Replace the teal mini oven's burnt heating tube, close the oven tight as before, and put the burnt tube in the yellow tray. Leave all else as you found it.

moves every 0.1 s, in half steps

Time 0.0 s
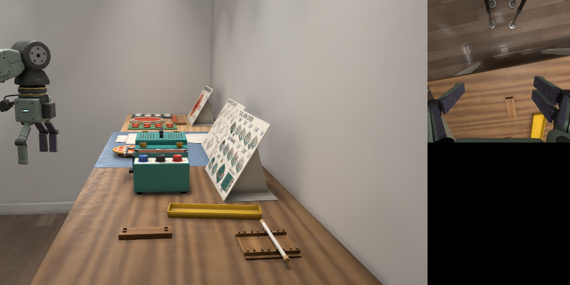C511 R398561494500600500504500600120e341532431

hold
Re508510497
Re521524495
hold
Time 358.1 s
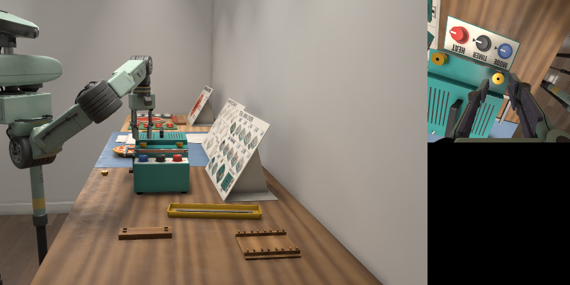C511 R440567617500600500412500452038e428530530

R441492546500416500500e543526550
R428506556500398500500e551534565
R426512557498390500500e550536573
R428518556498384500500e550540581
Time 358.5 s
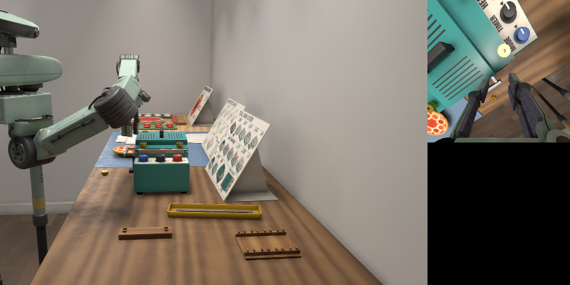C511 R427567627501600500461500408038e437536542

R432522554500384502500e536528573
R437526549500386502500e525518567
R437528547500384500500e521518569
R437534549500384500500e517512568
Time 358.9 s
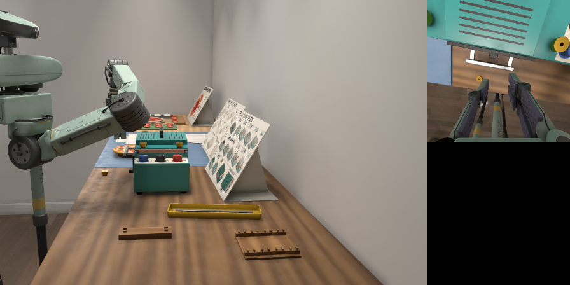C511 R413572637501600500541499409038e443541558

R441538548500386502500e513514569
R443546546500384502500e511514565
R444556543500384502500e513532571
R450568539502386500500e510530559
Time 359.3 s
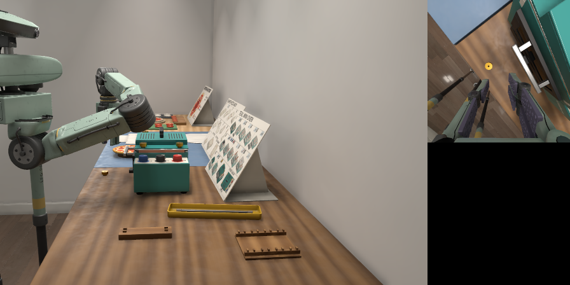C511 R401581647500600499595500467038e446544572

R458578531502392500500e510540549
R475576518500416500500
R489564508500448502500
R498538502502474502500
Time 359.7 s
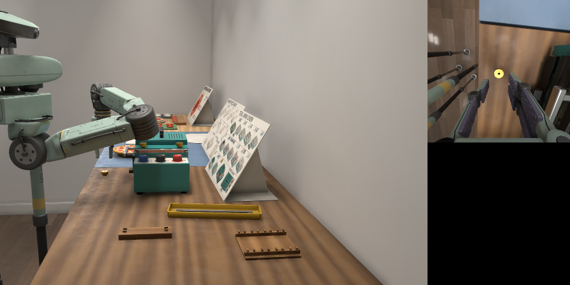C511 R395596651500600499596500527038e448553580

R500514500
hold
hold
hold
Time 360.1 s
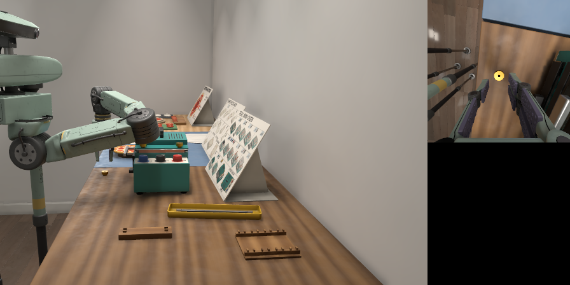C511 R395598652500600500595500531038e448554580

R500522498
R500546500
R500558500
R500554500
